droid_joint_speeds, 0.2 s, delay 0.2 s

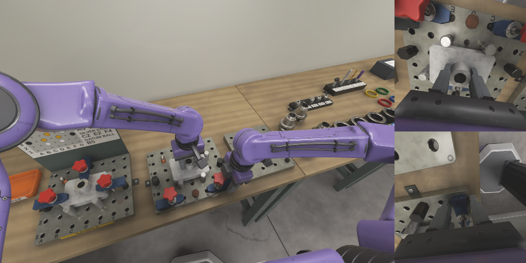R joints 106 61 60 132 -69 -76 -8, 362 -162 15, -2 17 -98, -99 -13 0, 42. L joints 128 -4 46 95 -28 -60 90, 441 -39 50, 0 0 -100, -14 99 0, 40. Torso joints 700. Base. Camera 127 -13 587, 64 -11 -76, -17 -99 0

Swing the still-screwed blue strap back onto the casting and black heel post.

[0.00, -0.01, 0.00, -0.01, 0.01, 0.00, -0.01, 0.56, -0.01, -0.01, -0.01, 0.00, -0.01, 0.02, -0.01, 0.21, 0.000, 0.000, 0.000, 0.00]
